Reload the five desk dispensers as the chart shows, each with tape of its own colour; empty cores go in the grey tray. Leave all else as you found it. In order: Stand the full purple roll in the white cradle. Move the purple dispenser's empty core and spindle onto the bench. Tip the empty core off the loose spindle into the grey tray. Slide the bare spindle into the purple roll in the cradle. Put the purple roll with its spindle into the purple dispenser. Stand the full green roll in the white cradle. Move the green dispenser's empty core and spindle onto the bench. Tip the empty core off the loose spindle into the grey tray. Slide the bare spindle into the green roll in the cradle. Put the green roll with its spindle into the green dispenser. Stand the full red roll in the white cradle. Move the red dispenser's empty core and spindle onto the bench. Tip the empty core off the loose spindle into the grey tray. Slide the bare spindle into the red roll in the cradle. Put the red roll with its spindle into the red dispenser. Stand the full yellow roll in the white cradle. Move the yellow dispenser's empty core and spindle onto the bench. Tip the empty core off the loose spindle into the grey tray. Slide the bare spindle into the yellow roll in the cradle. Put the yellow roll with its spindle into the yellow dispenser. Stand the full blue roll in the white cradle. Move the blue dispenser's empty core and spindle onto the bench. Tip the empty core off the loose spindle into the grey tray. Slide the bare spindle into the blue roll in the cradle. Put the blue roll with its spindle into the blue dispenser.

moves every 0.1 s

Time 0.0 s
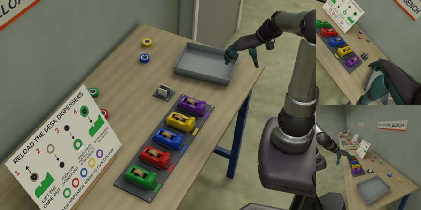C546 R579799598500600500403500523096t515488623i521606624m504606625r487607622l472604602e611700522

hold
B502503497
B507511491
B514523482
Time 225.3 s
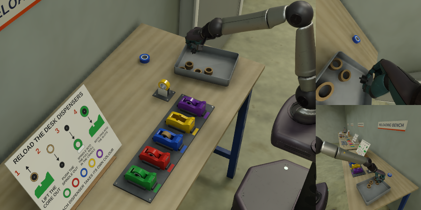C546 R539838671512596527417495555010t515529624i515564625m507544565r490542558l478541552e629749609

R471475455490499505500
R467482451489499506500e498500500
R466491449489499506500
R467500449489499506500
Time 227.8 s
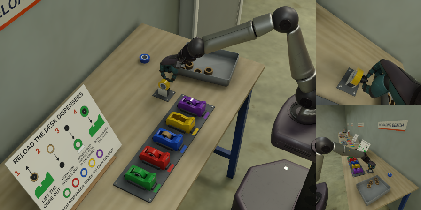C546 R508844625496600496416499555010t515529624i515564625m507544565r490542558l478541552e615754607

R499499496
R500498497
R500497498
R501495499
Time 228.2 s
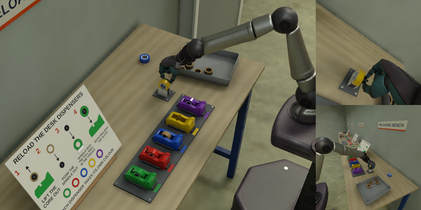C546 R507844623496600496416499555010t515529624i515564625m507544565r490542558l478541552e614754606

R500496499498500502500
R500498499496500503500
R500501499492500505500
R501503499488500506500
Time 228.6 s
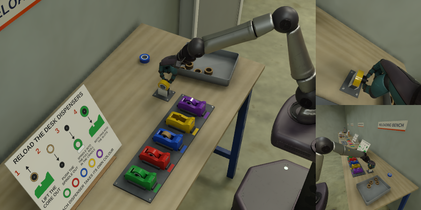C546 R507843623493599492416498555010t515529624i515564625m507544565r490542558l478541552e615754607

R502505500486500508500
R502505500485500508500
R501504499488500507500
R500502498491500505500
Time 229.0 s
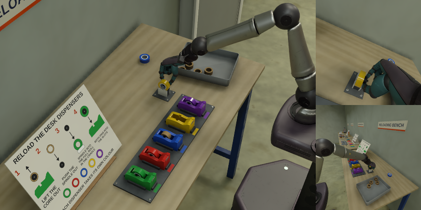C546 R507845622484596476416500555010t515529624i515564625m507544565r490542558l478541552e618755614

R500501498
R500500499
hold
hold
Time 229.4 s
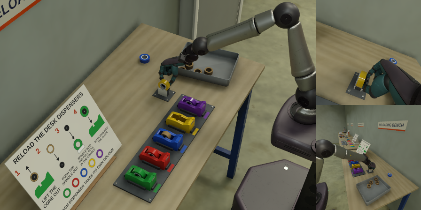C546 R506845621482594472416500555010t515529624i515564625m507544565r490542558l478541552e618755616

hold
Rt502507499r500501499
Rt501503499i501497499
Rt500499500i500501500r500499500
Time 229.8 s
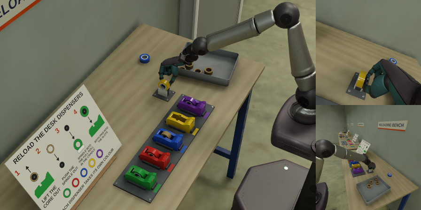C546 R506845621482594472416500555010t515529624i515564625m507544565r490543557l478541552e618755616

Rt500498500i500502500r500499501
Rt500498500i500502500
hold
hold
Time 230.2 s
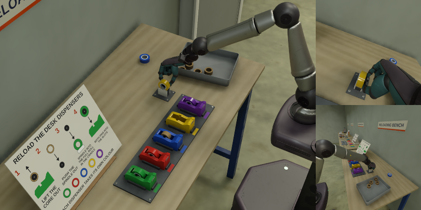C546 R506845621482594472416500555013t515527624i515567625m507544565r490542558l478541552e618755616

R502499502t500499500
R504499504t500500501i500499500m500499503r500500502l500499502
R505500506497499502500t500504500i500496500m499499509r500499508l501498507
R506501508492498506500l501498507
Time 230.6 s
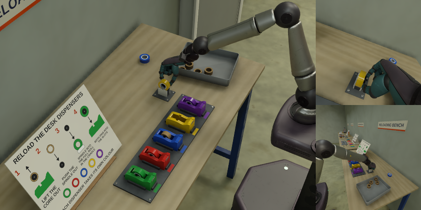C546 R507845622481594470416500554010t515528624i515565625m506543571r490541563l479540556e619755617

R505501508490498507500t500505500i500495500r500499505
Rt500502500i500498500
R502498501t501506498i501494498m500500498r500500498l500500498
Rt500501500i500498500m500500501r499500500l500500501
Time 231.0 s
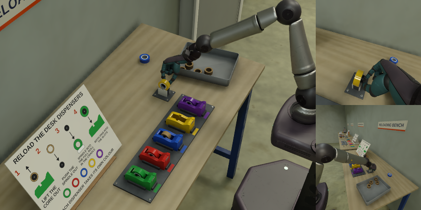C546 R507845624477590463415500553003t515534623i516559625m506543573r490540565l479539558e622758625

R500499498t500505499i500494499m500500499r500500499l500500499
R499499497t500498500i500501500m500500501r500500501l500500501
R498499496t500505499i500496499m500500498r500500499l500500499
R498499495t500498501i500503501m500500501r500500501l500500501
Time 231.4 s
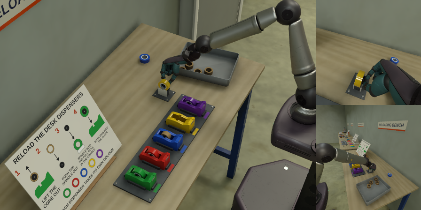C546 R507845623477590463415500553001t515535623i516558624m506543573r490540565l479539559e622758625

R498499495
R499499496
hold
hold
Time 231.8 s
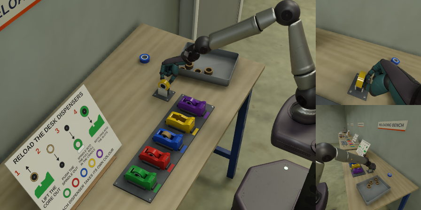C546 R506845621477590463415500553003t515534624i516560625m506543574r490540566l478539560e621758624

R501499499
hold
hold
Ri499501500
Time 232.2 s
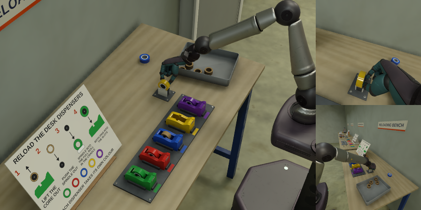C546 R506845621477590463415500553003t515534624i516560625m506543574r490540566l478539560e621758624

hold
Rt500499500
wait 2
R502500502t500497500i500503500
R503499503t500483500i499515500
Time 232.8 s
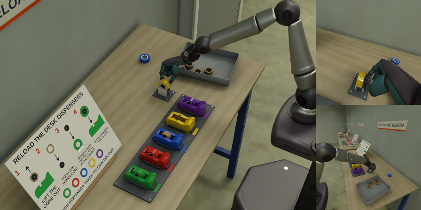C546 R506845621477590463415500553004t515533624i515560625m506543574r490540566l478539560e621758624

R503499503503500498500t500476500i499522500
R501497501507499496500t500482500e495496489
R500496499511499494500
R499496498512499493500
